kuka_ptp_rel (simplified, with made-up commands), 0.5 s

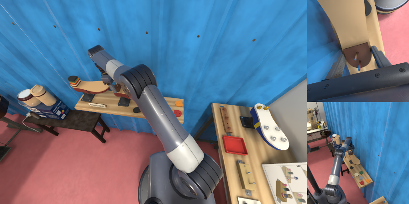R joints -42 62 32 -6 94 140, 530 396 1020, -2 -17 -99, -99 14 0, 65. Torso joints 540. Camera 15 156 1556, 60 1 -80, 2 -100 0

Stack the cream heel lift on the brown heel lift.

PTP_REL {A1 0.04, A2 -2.87, A3 3.57, A4 -0.83, A5 -1.40, A6 -4.70}
GRIP(69.1)
